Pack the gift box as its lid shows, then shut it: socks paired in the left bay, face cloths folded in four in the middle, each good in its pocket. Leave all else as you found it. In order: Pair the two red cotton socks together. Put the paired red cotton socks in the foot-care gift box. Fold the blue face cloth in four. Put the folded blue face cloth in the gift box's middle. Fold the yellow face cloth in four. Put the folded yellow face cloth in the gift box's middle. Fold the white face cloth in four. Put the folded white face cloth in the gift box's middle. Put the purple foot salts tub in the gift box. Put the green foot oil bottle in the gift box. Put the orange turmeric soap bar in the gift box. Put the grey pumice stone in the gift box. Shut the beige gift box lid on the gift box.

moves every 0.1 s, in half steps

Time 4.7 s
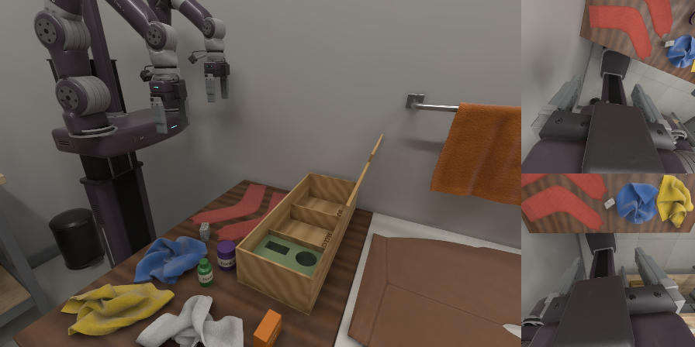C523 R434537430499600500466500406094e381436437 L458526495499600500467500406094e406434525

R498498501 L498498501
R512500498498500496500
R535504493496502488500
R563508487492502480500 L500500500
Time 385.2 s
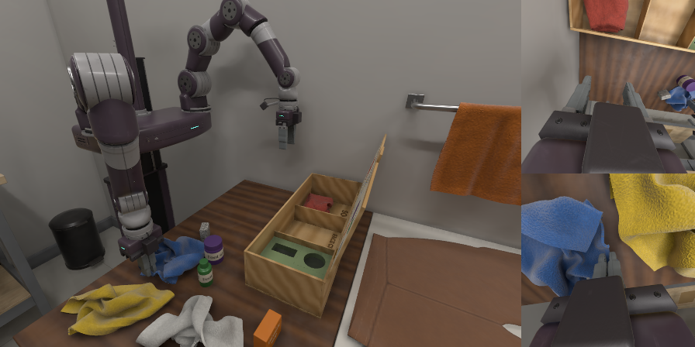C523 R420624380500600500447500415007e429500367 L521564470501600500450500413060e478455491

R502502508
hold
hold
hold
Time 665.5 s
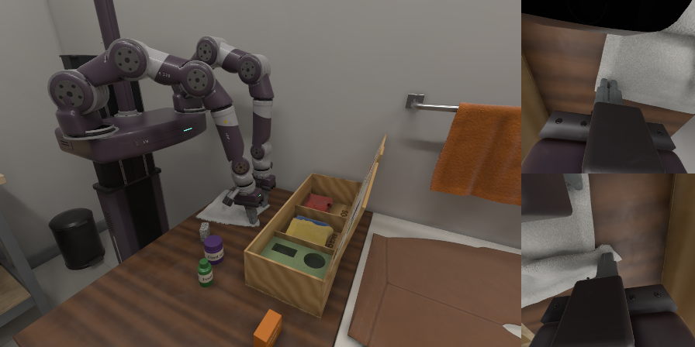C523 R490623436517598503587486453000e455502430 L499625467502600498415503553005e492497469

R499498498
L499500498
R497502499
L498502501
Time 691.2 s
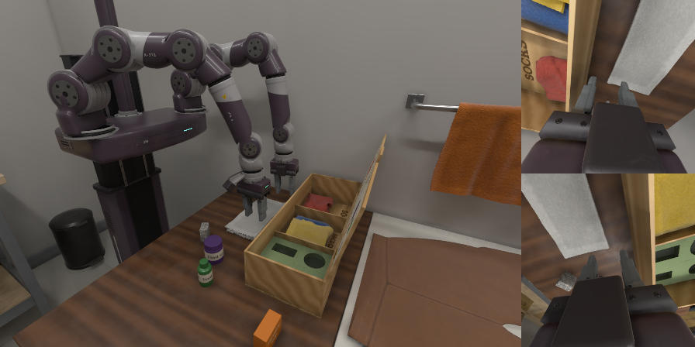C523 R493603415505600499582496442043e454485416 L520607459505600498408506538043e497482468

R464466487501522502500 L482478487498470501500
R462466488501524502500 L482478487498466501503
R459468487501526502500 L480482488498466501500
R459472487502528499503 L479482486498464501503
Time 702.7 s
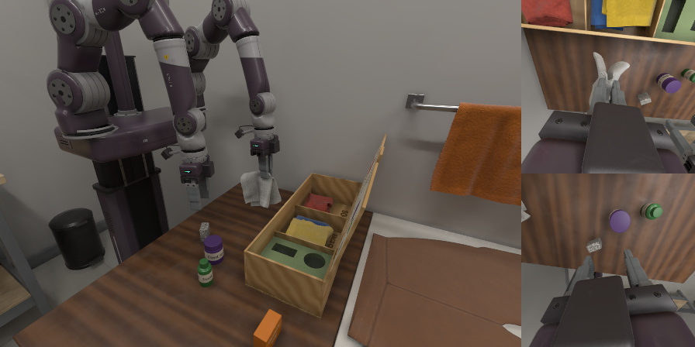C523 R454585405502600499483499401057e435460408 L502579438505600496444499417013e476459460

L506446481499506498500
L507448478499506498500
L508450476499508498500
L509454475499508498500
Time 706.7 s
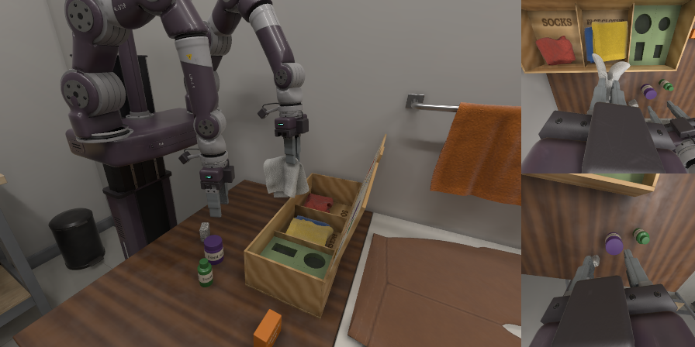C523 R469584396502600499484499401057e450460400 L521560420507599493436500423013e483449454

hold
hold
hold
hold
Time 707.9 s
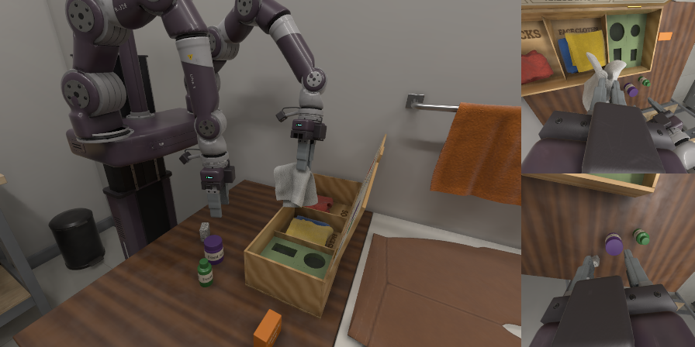C523 R469585396502600499483499401057e450460400 L527562409487595471434470431012e493457454

L512530471470504520500
L509536477474502518500
L504526486483502511500
hold
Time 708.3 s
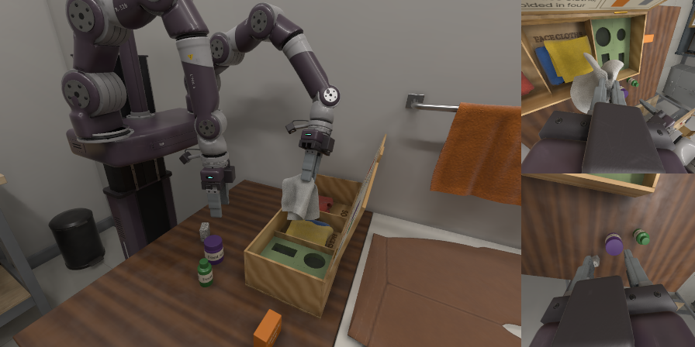C523 R469585396502600499483499401057e450460400 L530568405476588458437453438012e502467454

hold
hold
hold
hold
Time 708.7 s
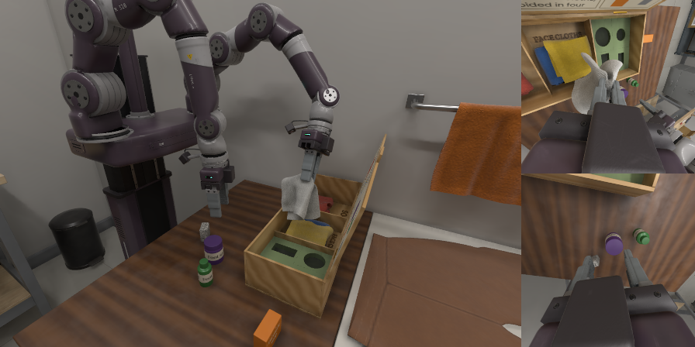C523 R469584396502600499484499401057e450460400 L529568405477588458437453438012e502467455

hold
hold
hold
hold
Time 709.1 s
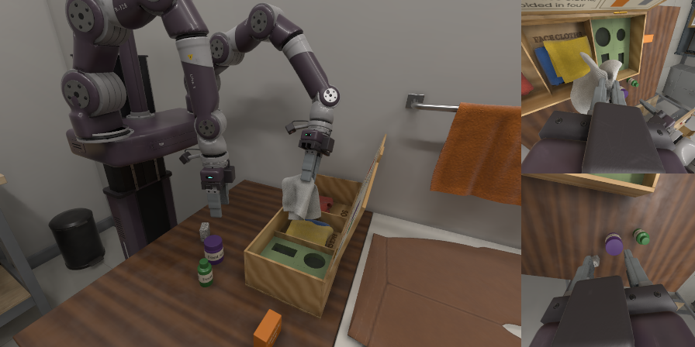C523 R469585396502600499483499401057e450460400 L529568405477588458437453438012e502467455

hold
hold
hold
hold
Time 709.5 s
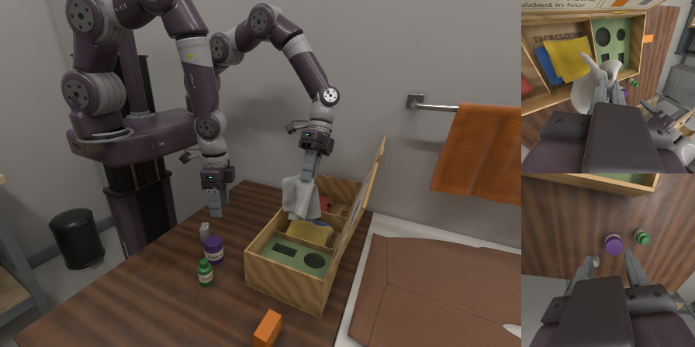C523 R469585396502600499483499401057e450460400 L529568405477588458437453438012e502467455

hold
hold
hold
hold
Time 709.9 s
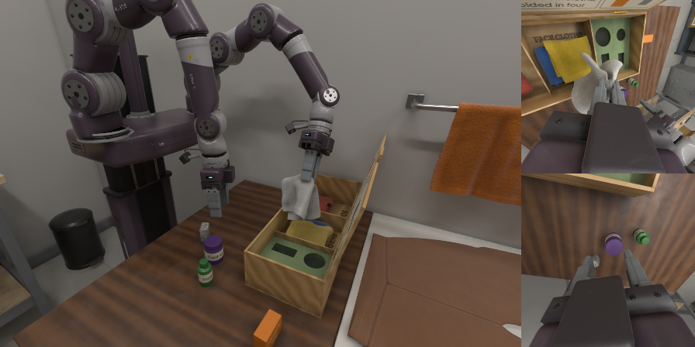C523 R469585396502600499483499401057e450460400 L529568405477588458437453438012e502467455

hold
hold
hold
hold
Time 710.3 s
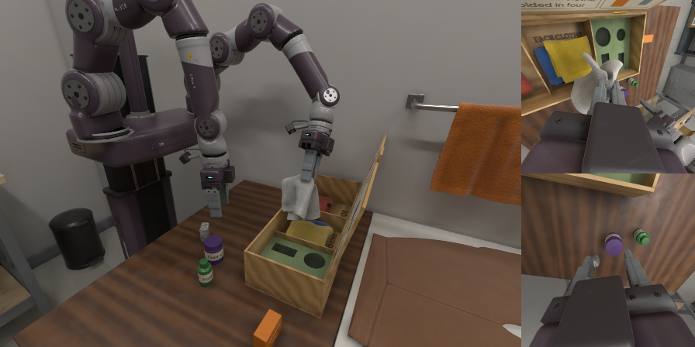C523 R469585396502600499483499401057e450460400 L529568405477588458437453438012e502467455

L495504494508498494500
L490510485516496487500
L487514480520496483500
L486514478520496483500
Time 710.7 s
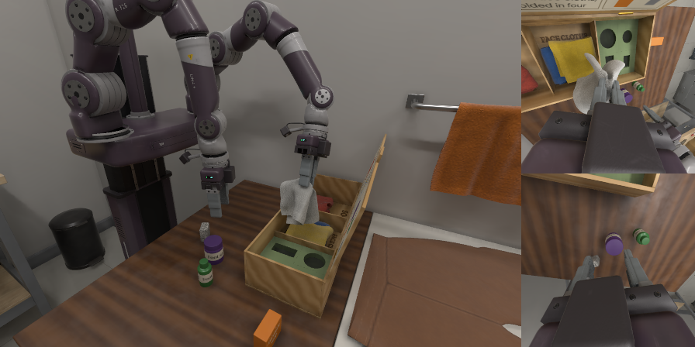C523 R469585396502600499483499401057e450460400 L528571402485593468435466432012e498466450

L486514478522498482500
L486514478522498482500
L489514479520496483500
L491512482517496484500
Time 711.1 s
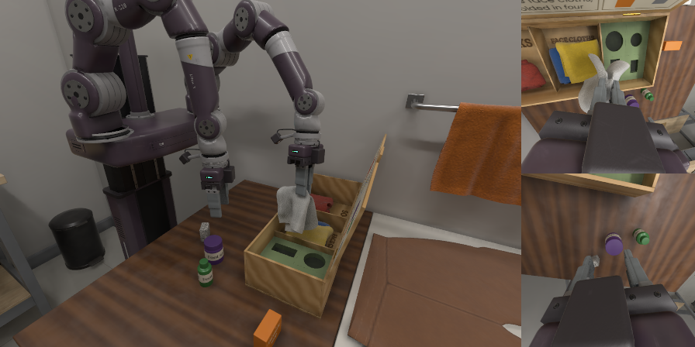C523 R469585396502600499483499401057e450460400 L526574397497598482433485427012e493467443

L493504490511498490500
hold
L498498501
hold
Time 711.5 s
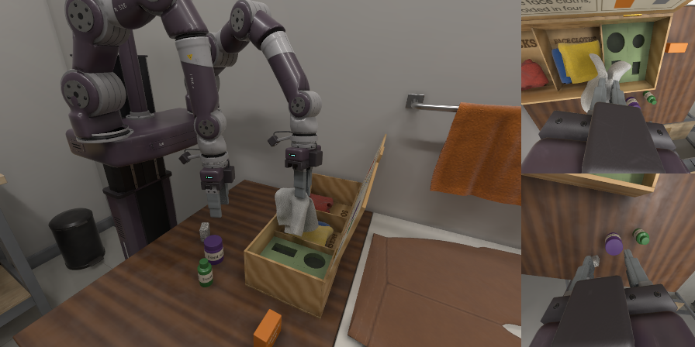C523 R469585396502600499484499401057e450460400 L525575396501599485433490427012e491468440

hold
hold
hold
hold
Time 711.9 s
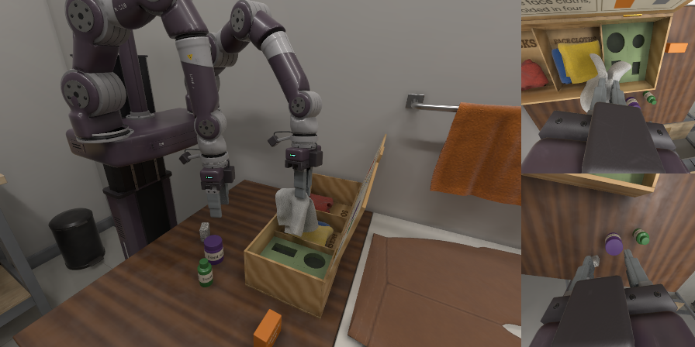C523 R469585396502600499483499401057e450460400 L525575396500599485433490427012e491468440

hold
hold
hold
hold
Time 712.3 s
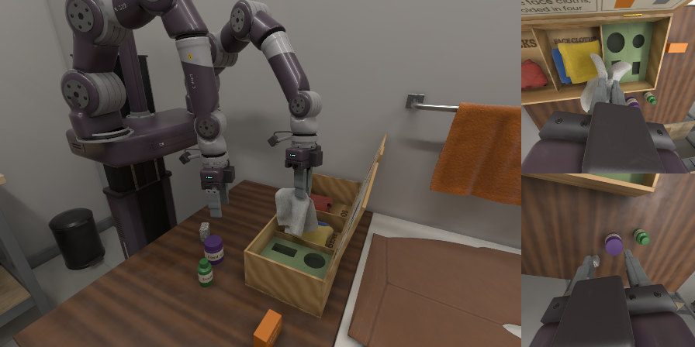C523 R469585396502600499483499401057e450460400 L525575396500599485433489427012e491468440

hold
L498498501500498500500
L497504499500492500500
L496508497500486500500
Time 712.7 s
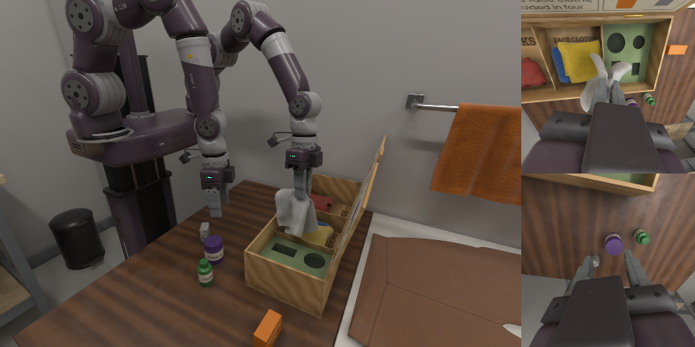C523 R469585396502600499483499401057e450460400 L525576396501599486436489424012e491468440

L496512497499484498500
L497512499499486498500
L496512502500488500500
L497512504500490500500
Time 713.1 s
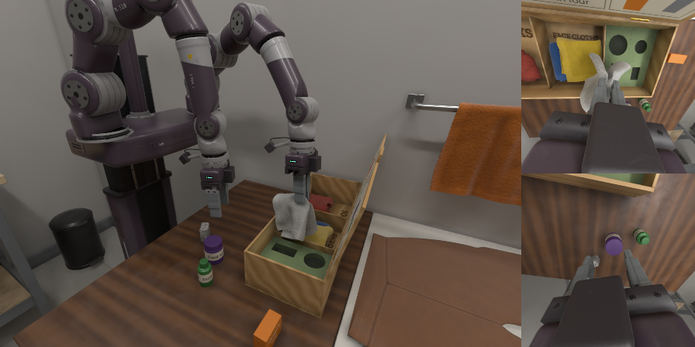C523 R469585396502600499483499401057e450460400 L525579396503599486444490418012e491470439

L502514508500494500500
L507516514500496500500
L510516519500496500500
L511516521
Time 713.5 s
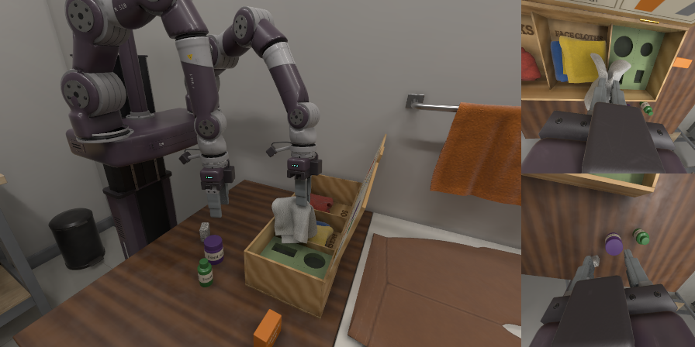C523 R469585396502600499484499401057e450460400 L526582399503599486446490416012e493472439

L512516523500498500500
L513514520
L515514519496500500500
L516516521495500503500
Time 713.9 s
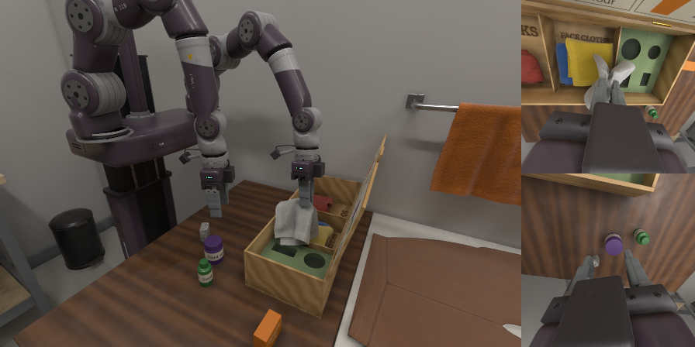C523 R469585396502600499484499401057e450460400 L530586403503599484447488416012e496474441

L516518521495500503500
L517518520495500503500
L519516519495500503500
L519518519495500503500
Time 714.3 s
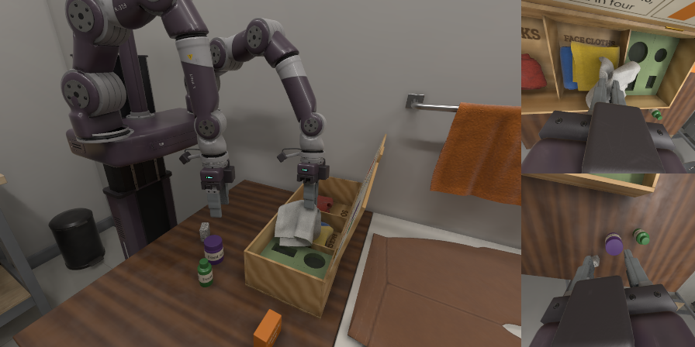C523 R469585396502600499483499401057e450460400 L534590407500598480447483417012e500477444

L519520519496500505500
L519520519496502505500
L519520519496502505500
L521522518495500503500
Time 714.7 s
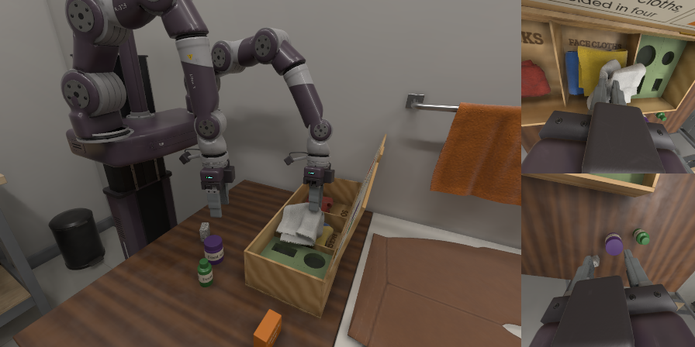C523 R469585396502600499483499401057e450460400 L538595410496597477447479418012e505482447

L521522518495500503500
L518520518496500505500
L517518516
L517518516496500502500
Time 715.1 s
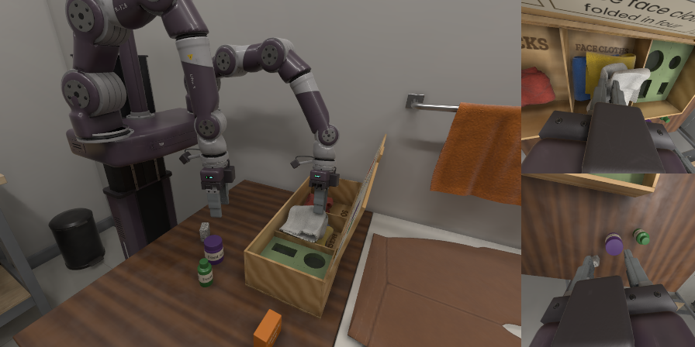C523 R469585396502600499483499401057e450460400 L542599414493596474447475419012e509488450

L517520516496500502500
L517520516495500503500
L516520517497500504500
L515518515497500504500
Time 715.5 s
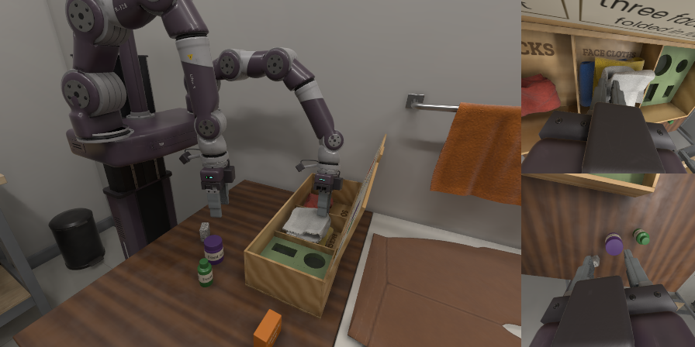C523 R469585396502600499483499401057e450460400 L546604417491596472448471420012e512494453

L514516513
L513514511496500502500
L506508508
hold
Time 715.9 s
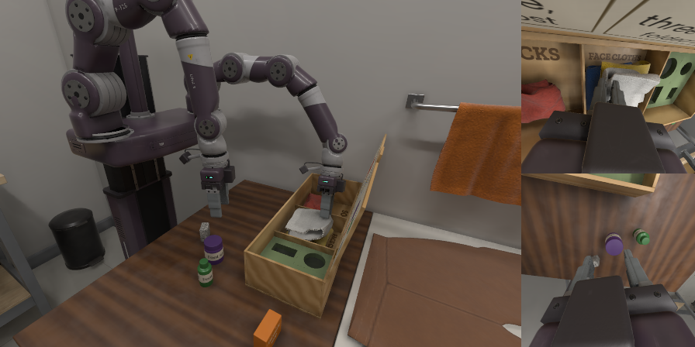C523 R469585396502600499483499401057e450460400 L549607419489595470449469420012e515498456

hold
hold
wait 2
L499498498
hold
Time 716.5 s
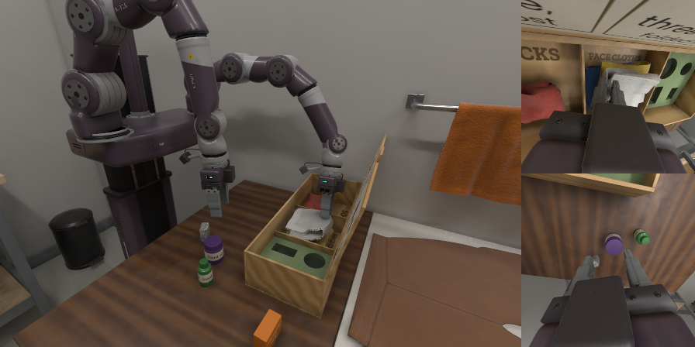C523 R469585396502600499483499401057e450460400 L549607419489595470448469420012e515498455

hold
hold
L497500504500502500500
L498504505
L501504506
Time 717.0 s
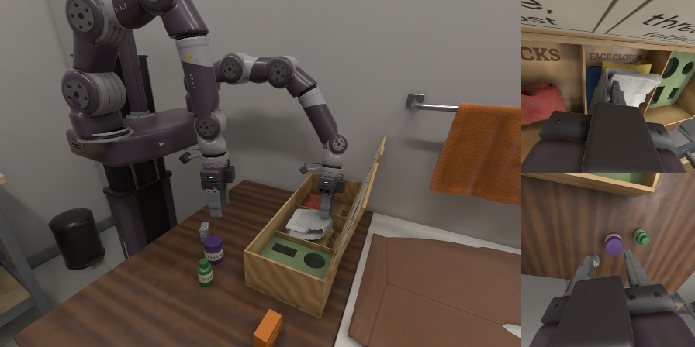C523 R469585396502600499483499401057e450460400 L549608419489595470448469421012e515499456

L503502505500500500514
L501498506
L498498505500500500510
L500496504
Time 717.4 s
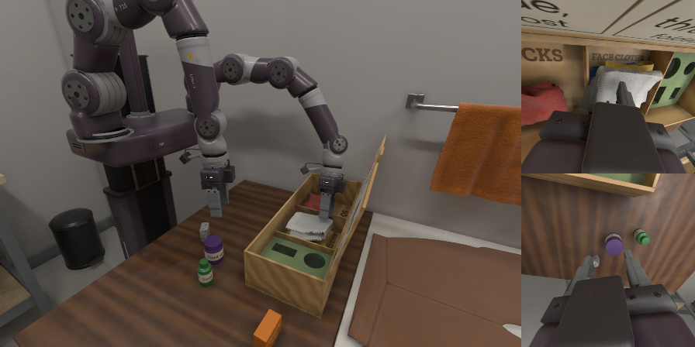C523 R469585396502600499483499401057e450460400 L549608420489595470448469421036e515499456

L499494503
hold
hold
L498498501
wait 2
L501476506501500497500
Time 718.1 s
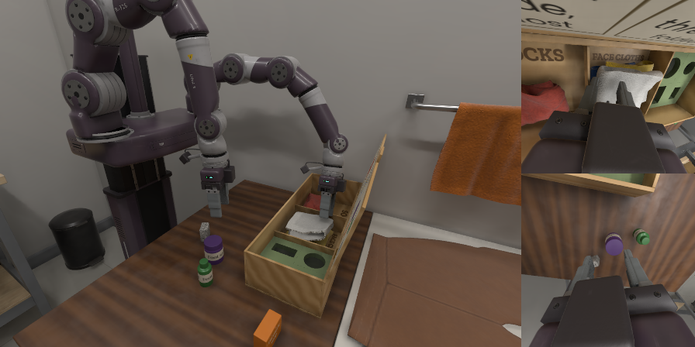C523 R469585396502600499483499401057e450460400 L550607421489595470448469421036e515499457

L504454512504500495503
L502442512506500495500
L497442508511498494500
L490444498512498493500
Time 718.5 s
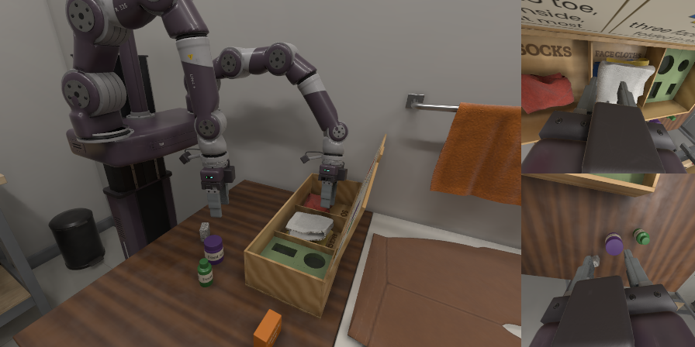C523 R469585396502600499483499401057e450460400 L550597423493596474447474419039e513489457

L482446491515498490507
L473448483519496488500
L465450476521494489504
L461456469521494489500
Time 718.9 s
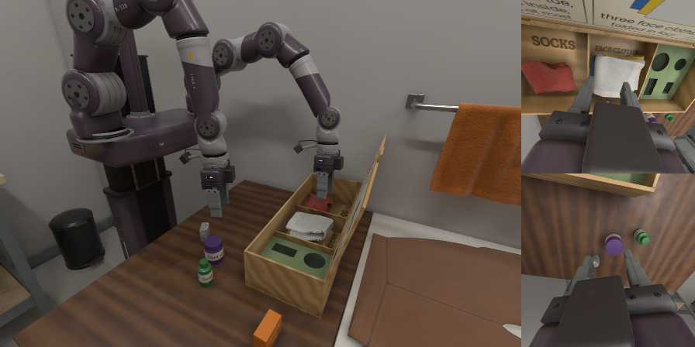C523 R469585396502600499483499401057e450460400 L546587420501599487448489415050e506477452

L461464469520496487500
L474478480513496491500
L490490494505498497500
L498498501
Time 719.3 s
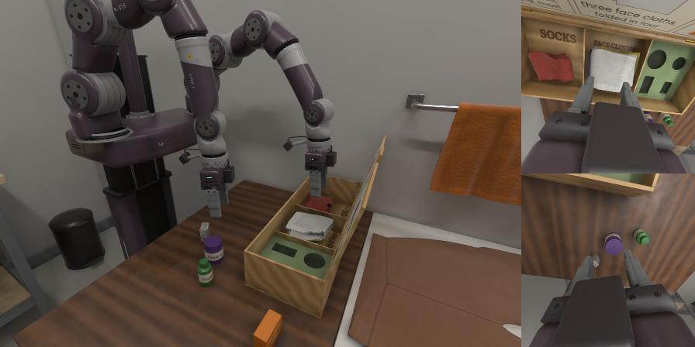C523 R469585396502600499484499401057e450460400 L541582415507600497450501413050e499473446

hold
hold
hold
R496504500 L498484514499512498500
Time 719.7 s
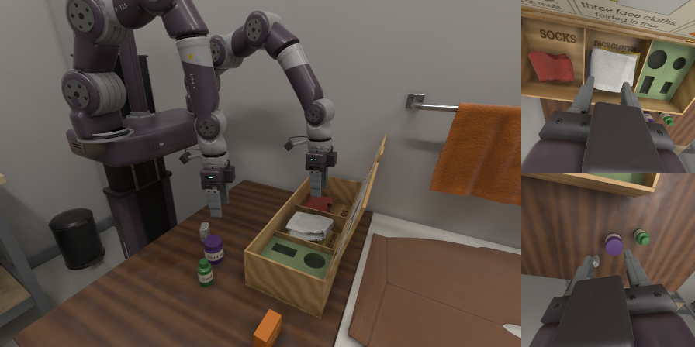C523 R469585396502600499483499401057e450460400 L541582415507600497450500413050e499473446

R493512499501502497503 L501472529496522497497
R492516497500502496500 L502464538496528497500
R492516497500502496500 L501464540498532496500
R493518499500502496500 L499464541498532496500
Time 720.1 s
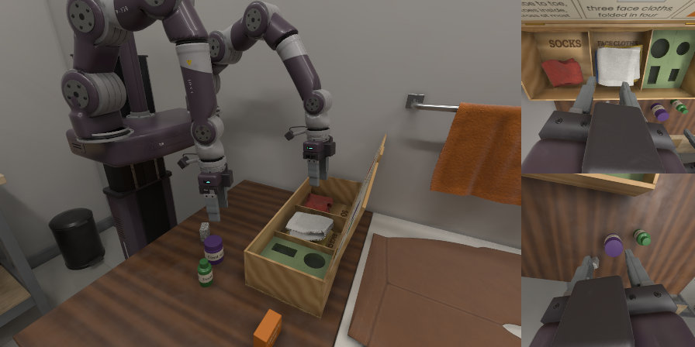C523 R468588396504600499482500402060e451462399 L541576422508599493434500424047e498466452

R490520498500502496500e501520497 L500464543496534497496
R492520497 L500466543496534497500e496468536
R492518497500502496503e500520496 L497468542498532496500e499468532
R492520497499502494500 L497470542498532496500
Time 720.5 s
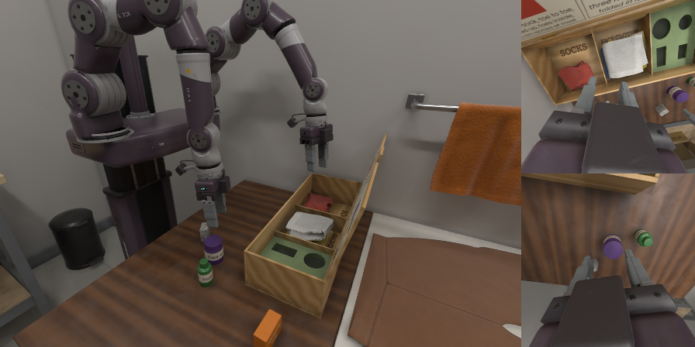C523 R466592395507600499481500402062e452466398 L541568431508599488418500442043e497458460

R490522498498502496503 L491480543497532499497
R492520497498502496500 L491478543496532497500
R492520497500502496500 L490480541496532497500
R490520498500502496500 L489482540497530499500
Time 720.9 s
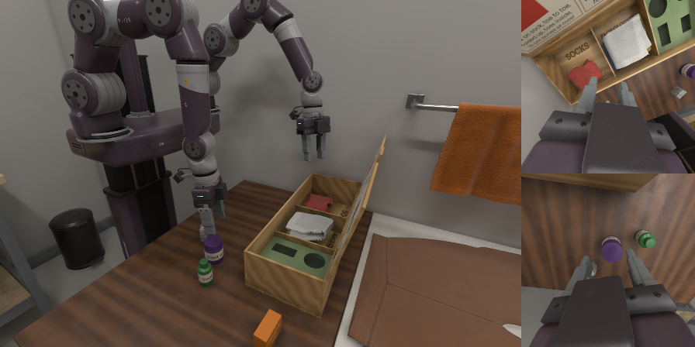C523 R465597395509600498480500402065e453471397 L540564439507598483407500463040e496453467

R492518497500502496500 L488484538500528500497
R492518497498502496500 L488484538499526498500
R492518497498502496503 L487488536497526499500
R492516497 L486490534497524499500
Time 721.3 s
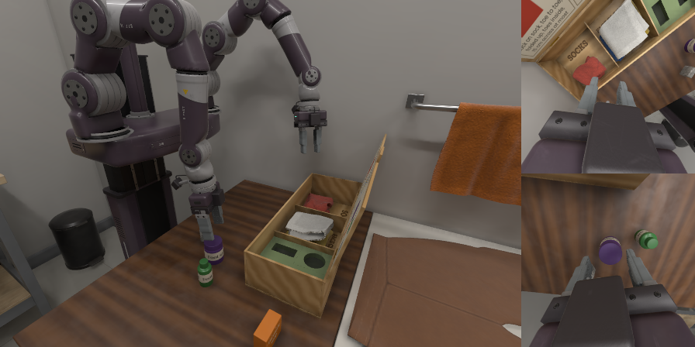C523 R463601394512599497478500402067e454475396 L538562447504598480402500482037e494450473

R492514497500502496500 L488492529498520501500
R495508498 L490496516500512500500
R497502499499500498500
hold
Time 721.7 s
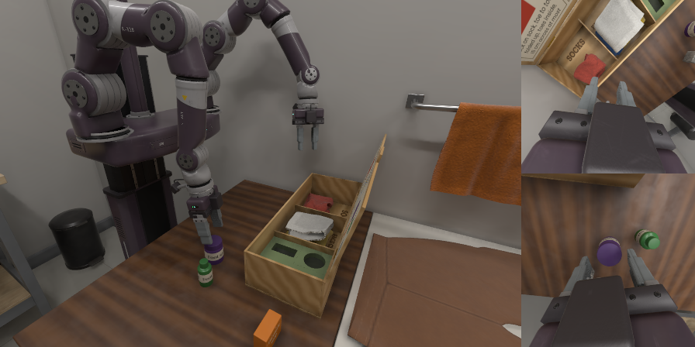C523 R463603394514599497477500403068e454477395 L536561451502598479400500491037e494449475

hold
L498498501
hold
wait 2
R499514498
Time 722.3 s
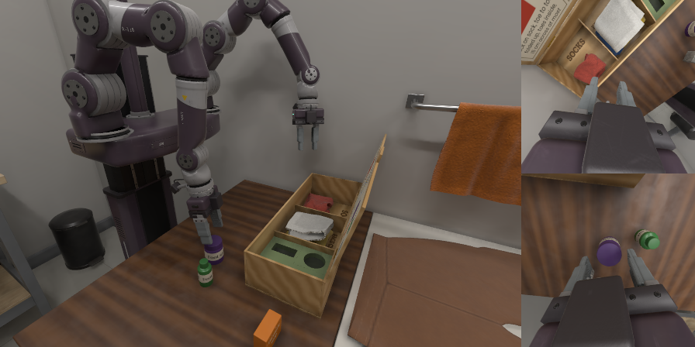C523 R463603394514599497478500403068e454477396 L537561451502598479400500491037e494449475

R499530498500500500497
R499534498
R499530498500500500496
R499526498
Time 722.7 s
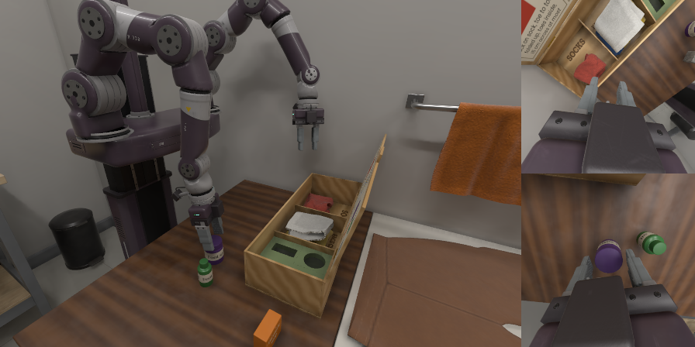C523 R463610393513599497478500403063e457484395 L537561451502598479400500491037e494449475

R498520501500500500495
R498512501
R500506500
hold
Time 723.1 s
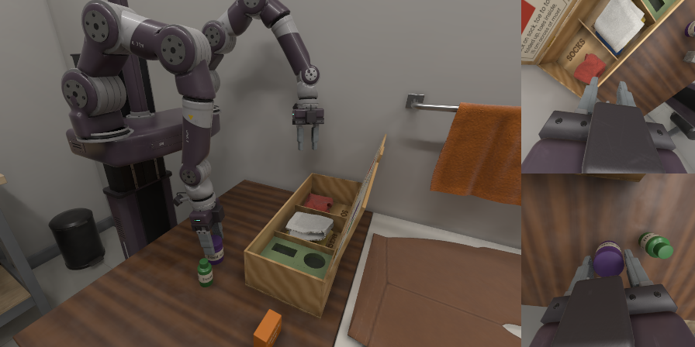C523 R463613393513599497478500403058e458487394 L537561451502598479400500491037e494449475

hold
hold
R497498499499500498494
hold
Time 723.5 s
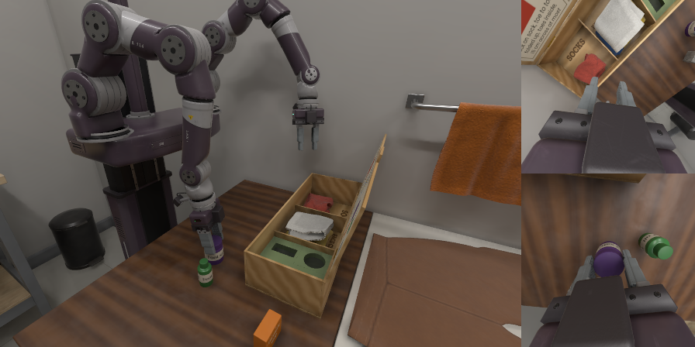C523 R463613393514599497478500403052e458487394 L537561451502598479400500491037e494449475

R498498501500500500494
hold
R498498501500500500494
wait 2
R497480499
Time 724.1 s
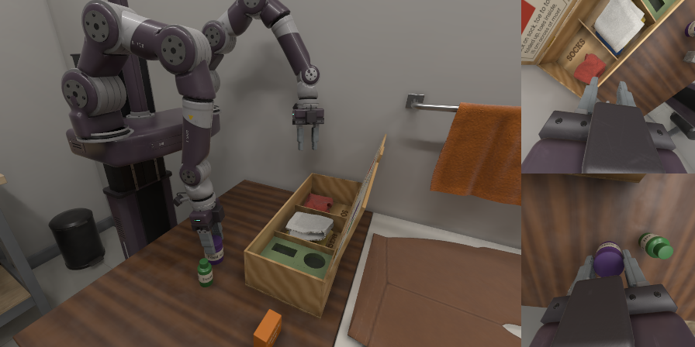C523 R463613393513599497478500403052e458487395 L537561451502598479400500491037e494449475

R497460499
R500450500502500499500
R498448501
R499448498
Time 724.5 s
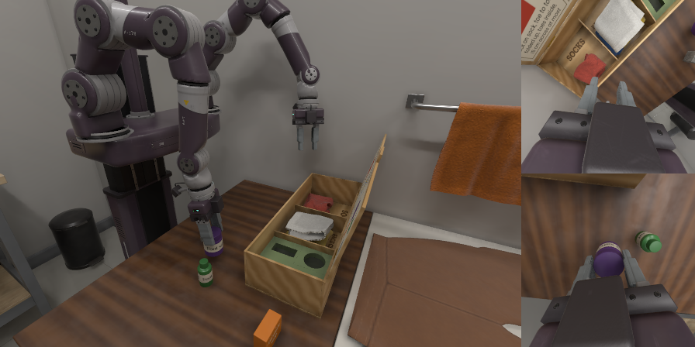C523 R463604393514599497478501403052e454478395 L537561451502598479400500491037e494449475

R501450497
R504450498
R508448498
R520444494
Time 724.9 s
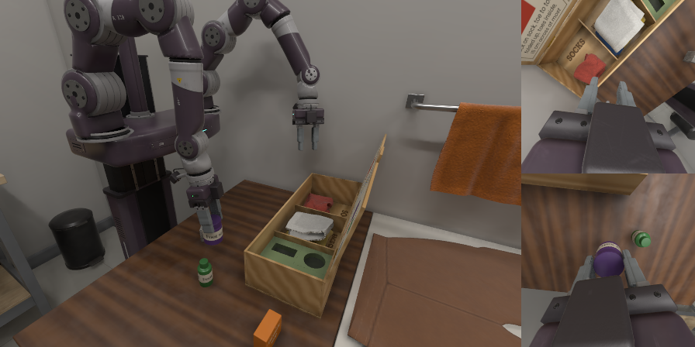C523 R464594393514599497478501403052e450468396 L537561451502598479400500491037e494449475

R529444491500502500500
R543446487500504500500
R551452485500506500500
R557464484500506500500
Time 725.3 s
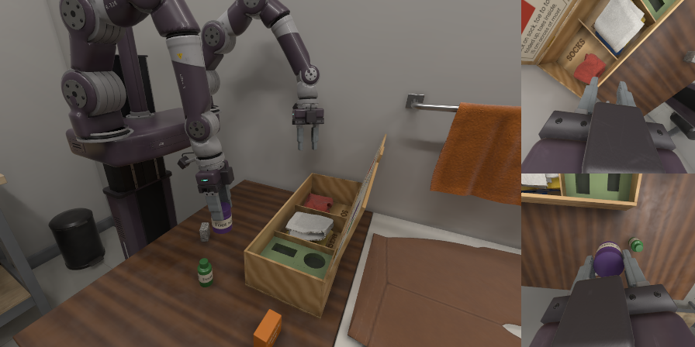C523 R473583390513599497475500403052e447459396 L536561451502598479400500491037e494449475

R560474485499506498500
R565482486501508497500
R571486485501510497500
R578490484500512500500
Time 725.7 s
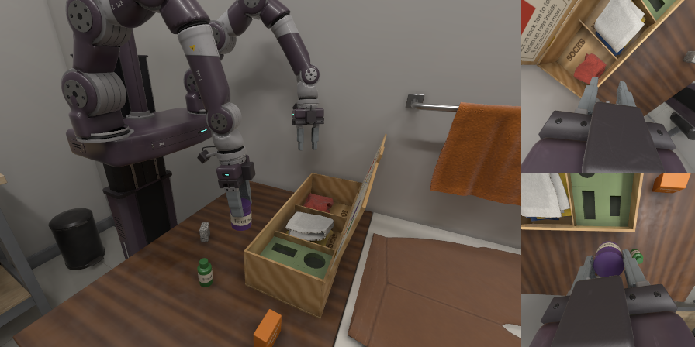C523 R487579387513599496469501405052e450459396 L537561451502598479400500491037e494449475

R582492484499512498500
R582492484499512498500
R578494486499512498500
R572496487499510498500
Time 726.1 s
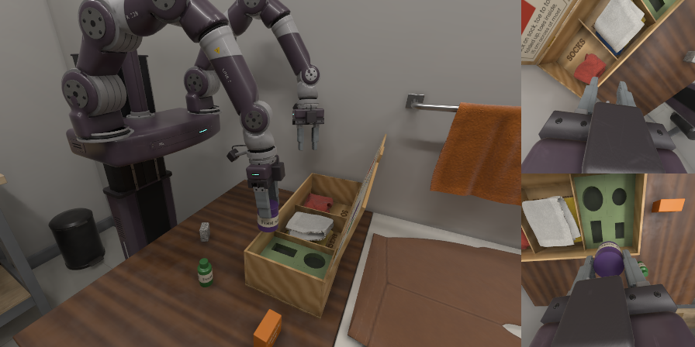C523 R504578384512599495461500408052e457465395 L537561451502598479400500491037e494449475

R566500488501508497500
R564502489501506497500
R561506488499506498500
R558508490499506498500
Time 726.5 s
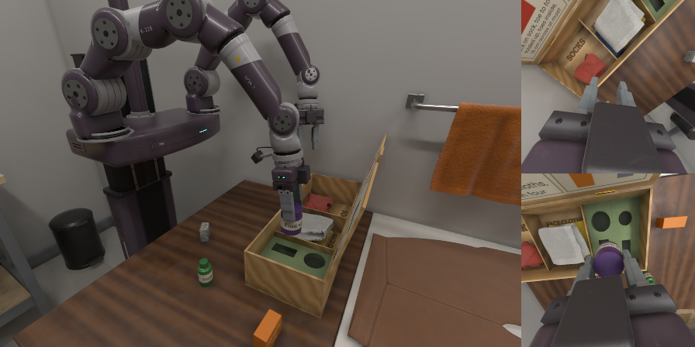C523 R519579381512599494456500410052e463473395 L537561451502598479400500491037e494449475

R553510490499506498500
R547510491
R541510492500504500500
R525506496
